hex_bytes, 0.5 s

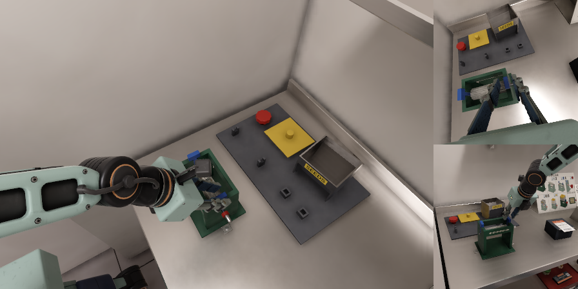R -17 546 239, 49 82 28, 49 0 -87, 32. Base. Camera 723, -3 83 56, 100 3 0

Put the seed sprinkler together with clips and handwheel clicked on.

94974E77A86784077A894800800800
